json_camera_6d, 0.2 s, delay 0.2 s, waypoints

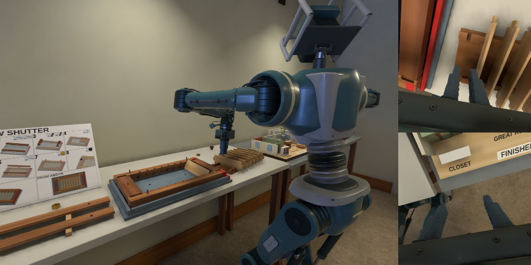R 621 10 1151, 0 98 19, 84 -11 53, 63. L 131 104 992, -7 99 12, 73 -3 68, 16. Base. Camera 388, 0 -98 -19
{"right": {"position": [0.621, 0.010, 1.151], "rotation": [-0.544, -0.161, 0.824, 0.839, -0.107, 0.533], "gripper": 0.063}, "left": {"position": [0.131, 0.104, 0.992], "rotation": [-0.681, -0.137, 0.719, 0.729, -0.029, 0.684], "gripper": 0.016}, "base": [0.000, 0.000, 0.000]}

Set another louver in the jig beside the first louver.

{"right": {"position": [0.621, 0.011, 1.151], "rotation": [-0.544, -0.161, 0.824, 0.839, -0.107, 0.533], "gripper": 0.063}, "left": {"position": [0.157, 0.099, 1.009], "rotation": [-0.695, -0.135, 0.706, 0.719, -0.116, 0.686], "gripper": 0.016}, "base": [0.000, 0.000, 0.001]}
